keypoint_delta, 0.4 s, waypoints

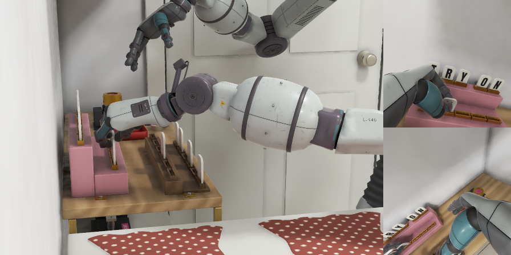R -119 221 1691, -10 65 -75, -77 43 47, 119, tips 21 -14 152, 30 130 154, 6 130 155. L -185 371 1373, -41 66 63, 88 10 46, 2, tips 21 -45 153, 30 -66 154, 5 -70 155. Base. Camera 482, 0 25 97, 100 1 0

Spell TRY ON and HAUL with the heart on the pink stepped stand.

R500500500t500500500i500500500 L500501500512500507488498494t500508500i500490500m500491499
